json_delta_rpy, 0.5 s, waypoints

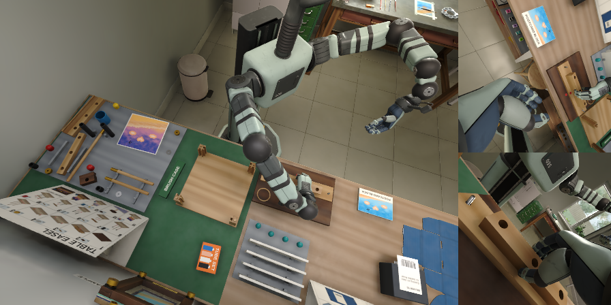R 477 -164 53, -16 22 -96, -64 72 27, 26, tips 13 19 104, 17 57 106, 3 57 105, -10 57 102. L 474 140 244, -32 -91 -28, -39 -14 91, 20, tips 12 -23 105, 18 -55 105, 3 -55 105, -10 -56 102. Base. Camera 526 -590 962, -33 26 -91, 55 83 3

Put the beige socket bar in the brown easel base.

{"right": {"position": {"x": 0.2, "y": 0.4, "z": 0.2}, "rotation": {"roll": 0.0, "pitch": -0.1, "yaw": 0.1}, "grip": 0.42, "thumb": {"thumb_x": 0.5, "thumb_y": -5.4, "thumb_z": 0.2}, "index": {"index_x": 0.1, "index_y": 4.8, "index_z": 0.1}, "middle": {"middle_x": 0.1, "middle_y": 4.4, "middle_z": 0.1}, "ring": {"ring_x": -0.1, "ring_y": 5.2, "ring_z": 0.1}}, "left": {"position": {"x": -0.1, "y": 0.3, "z": 0.0}, "thumb": {"thumb_x": -0.2, "thumb_y": -0.1, "thumb_z": 0.0}, "index": {"index_x": 0.0, "index_y": -0.2, "index_z": 0.0}, "middle": {"middle_x": 0.0, "middle_y": 0.6, "middle_z": 0.0}, "ring": {"ring_x": 0.0, "ring_y": 0.1, "ring_z": 0.0}}}
